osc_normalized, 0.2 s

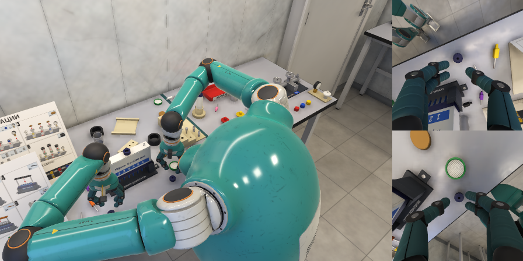R 299 -68 60, 1 0 -100, -90 -43 0, 28, tips 0 -23 145, 12 22 146, -12 22 147. L 380 184 68, 0 1 -100, 71 70 1, 30, tips 0 24 145, 12 -24 146, -12 -22 146. Base. Camera -146 509 924, 38 -63 -67, -84 -55 4

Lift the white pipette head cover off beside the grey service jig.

[0.065, -0.123, 0.199, 0.001, -0.003, -0.240, 0.55, 0.000, 0.000, 0.000, 0.000, 0.000, 0.000, 0.000, 0.000, 0.000, 0.026, -0.076, 0.249, -0.002, -0.003, -0.295, 0.53, 0.000, 0.000, 0.000, 0.000, 0.000, 0.000, 0.000, 0.000, 0.000, 0.000, 0.000, 0.000]
